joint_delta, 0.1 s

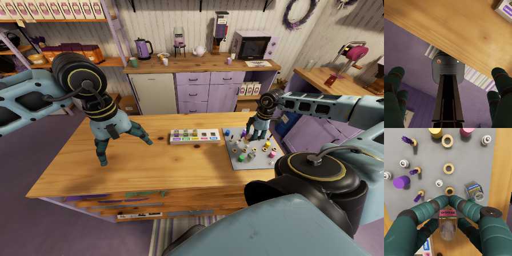R joints 59 110 -80 111 -87 69 34, 291 -521 138, -1 -1 -100, -84 54 0, 0, tips 19 -6 131, 19 7 130, -19 20 131, -19 -21 131. L joints 104 18 -86 96 -76 97 -11, 409 8 313, 0 0 -100, 0 -100 0, 112, tips 19 66 131, 19 -66 131, -19 -66 131, -19 66 131. Torso joints 834. Head -33 47. Camera 111 -37 637, 57 -37 -73, -54 -84 0

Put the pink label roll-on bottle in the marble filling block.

R496375549462465546585500t500502499i500497499m500495499r500505499
